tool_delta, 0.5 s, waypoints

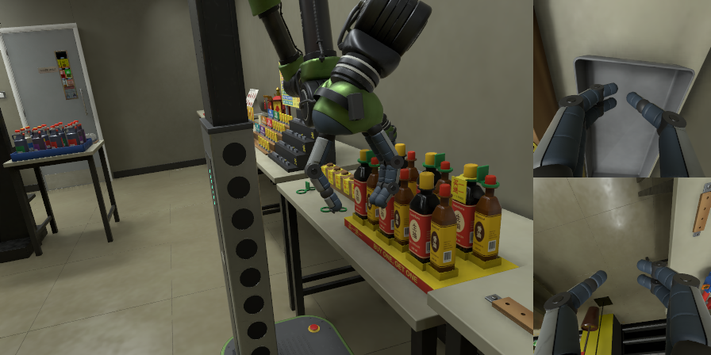R 102 179 464, 3 98 -21, 100 -1 9, 42, tips 0 -30 145, 12 29 147, -12 29 146. L 469 436 1529, 0 100 0, 97 0 26, 12, tips 0 15 145, 12 -14 147, -12 -14 147. Base. Camera 536, -3 29 96, 99 10 0

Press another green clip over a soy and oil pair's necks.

R506500495500499500501t500501500i500500500m500500500 L504501503500499500501t500500500i500500500m500500500 B525607502
